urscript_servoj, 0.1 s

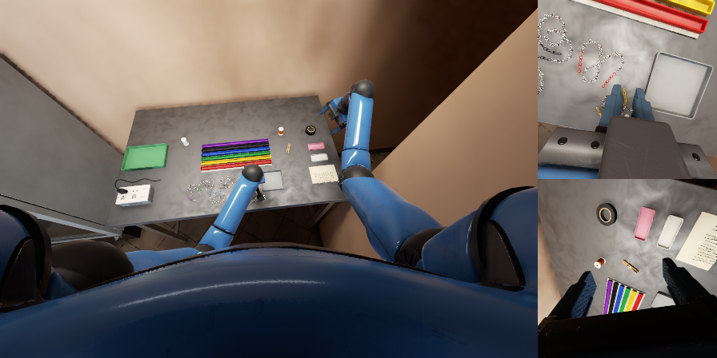R joints 13 38 71 15 -94 -128, 696 -292 240, 29 21 -93, -82 -45 -35, 94. L joints -27 3 94 -12 -82 36, 487 57 79, 33 6 -94, 16 -99 0, 19. Torso joints 832. Camera 93 -2 887, 45 -2 -89, -4 -100 0
servoj([0.2187, 0.6638, 1.2311, 0.2690, -1.6447, -2.2427]) # right
rq_move(0) # right
servoj([-0.4725, 0.0518, 1.6466, -0.2019, -1.4269, 0.6349]) # left
rq_move(203) # left
set_torso([0.832])

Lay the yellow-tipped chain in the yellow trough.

servoj([-0.4699, 0.0530, 1.5690, -0.2041, -1.3515, 0.6484]) # left
